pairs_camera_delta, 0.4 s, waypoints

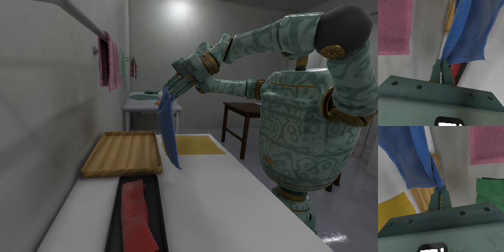R -87 -154 798, -75 66 -5, -61 -71 -35, 4. L -44 -101 621, -77 63 6, 61 71 35, 5. Base. Camera 386, 6 -96 -26

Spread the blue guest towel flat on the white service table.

R: position x=-2 y=+6 z=+1 rotation rx=+0.5 ry=+0.9 rz=-3.2 grip=+1 | L: position x=-2 y=+4 z=+1 rotation rx=+1.1 ry=+1.0 rz=-3.4 grip=+1 | base forward=+0 left=+0 turn_left=+0.0
